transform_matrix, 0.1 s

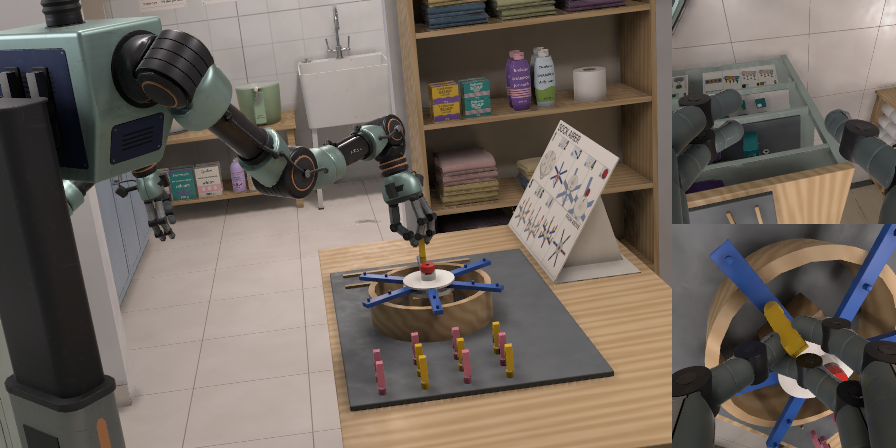R 599 -295 147, -6 -31 -95, 11 -95 30, 0, tips 0 -6 143, 12 13 146, -12 -4 142. L 416 280 175, 25 -1 -97, 79 58 20, 54, tips 0 36 145, 12 -35 147, -12 -35 146. Base. Camera -915 -1379 789, 72 62 -30, 62 -78 -12
right matrix: 0.992 0.113 -0.057 0.599 0.090 -0.948 -0.305 -0.295 -0.088 0.298 -0.951 0.147; gripper: 0.000; thumb: 0.000 -0.006 0.143; index: 0.012 0.013 0.146; middle: -0.012 -0.004 0.142
left matrix: -0.557 0.792 0.249 0.416 0.817 0.577 -0.006 0.280 -0.149 0.200 -0.968 0.175; gripper: 0.054; thumb: 0.000 0.036 0.145; index: 0.012 -0.035 0.147; middle: -0.012 -0.035 0.146
base: 0.000 0.000 0.000

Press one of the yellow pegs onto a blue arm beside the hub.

right matrix: 0.990 0.122 -0.068 0.597 0.096 -0.948 -0.303 -0.296 -0.101 0.294 -0.950 0.136; thumb: 0.000 0.016 0.129; index: 0.012 -0.015 0.131; middle: -0.012 -0.018 0.133
left matrix: -0.557 0.792 0.248 0.417 0.817 0.576 -0.003 0.279 -0.146 0.201 -0.969 0.175; gripper: 0.055; index: 0.012 -0.036 0.146; middle: -0.012 -0.036 0.146
